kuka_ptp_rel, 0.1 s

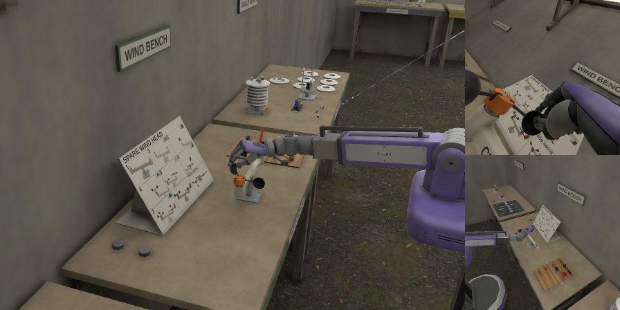R joints 9 78 77 93 -42 -104, 766 51 167, 62 37 -69, 55 42 72, 0, tips 18 41 121, 23 60 122, 7 52 123, -8 28 64, -17 31 56. Torso joints 693. Base. Camera 218 1440 938, 33 -83 -44, -93 -38 2

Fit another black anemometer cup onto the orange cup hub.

GRIP(2.1)
SET_middle({middle_x 0.0, middle_y 2.1, middle_z 0.3})
